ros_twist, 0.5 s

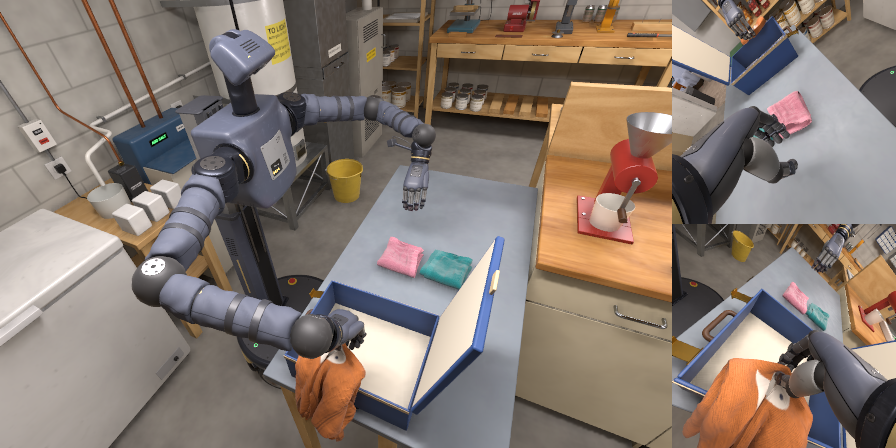R 464 -436 132, 0 0 -100, 13 99 0, 1, tips 16 41 123, 21 57 125, 4 57 124, -13 53 122, -27 55 109. L 519 132 136, 0 5 -100, 3 100 5, 35, tips 15 -22 124, 21 -72 125, 4 -72 125, -12 -72 122, -28 -74 109. Base. Camera 661 -824 854, -31 70 -64, 94 34 -9

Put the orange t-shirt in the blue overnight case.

right_twist: {linear: {x: 0.005, y: 0.035, z: -0.014}, angular: {x: 0.00, y: 0.00, z: 0.00}}
right_gripper: {position: 0.001}
right_thumb: {thumb_x: 0.000, thumb_y: 0.000, thumb_z: 0.000}
right_index: {index_x: 0.000, index_y: 0.000, index_z: 0.000}
right_middle: {middle_x: 0.000, middle_y: 0.000, middle_z: 0.000}
right_ring: {ring_x: 0.000, ring_y: 0.000, ring_z: 0.000}
right_little: {little_x: 0.000, little_y: 0.000, little_z: 0.000}
left_twist: {linear: {x: 0.000, y: 0.000, z: 0.000}, angular: {x: 0.00, y: 0.00, z: 0.00}}
left_gripper: {position: 0.035}
left_thumb: {thumb_x: 0.000, thumb_y: 0.000, thumb_z: 0.000}
left_index: {index_x: 0.000, index_y: 0.000, index_z: 0.000}
left_middle: {middle_x: 0.000, middle_y: 0.000, middle_z: 0.000}
left_ring: {ring_x: 0.000, ring_y: 0.000, ring_z: 0.000}
left_little: {little_x: 0.000, little_y: 0.000, little_z: 0.000}
cmd_vel: {linear: {x: 0.000, y: 0.000}, angular: {z: 0.000}}
